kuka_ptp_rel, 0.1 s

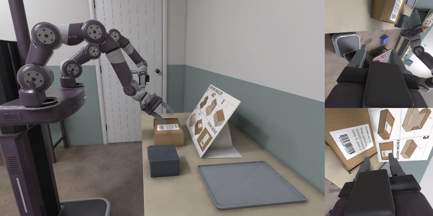R joints -16 22 48 85 33 -28 -107, 582 -99 155, 76 -5 -65, 64 -5 76, 55. L joints 28 52 -7 93 -137 -75 128, 472 242 222, -1 -75 -66, 0 -66 75, 70. Torso joints 744. Base. Camera 447 -948 459, 12 95 -29, 99 -13 0

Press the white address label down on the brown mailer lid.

R: PTP_REL {A1 1.95, A2 -5.39, A3 3.83, A4 1.93, A5 -3.57, A6 -0.02, A7 2.00}
R: GRIP(72.2)
L: PTP_REL {A1 0.00, A2 0.16, A3 -0.20, A4 0.11, A5 0.01, A6 0.05, A7 -0.05}
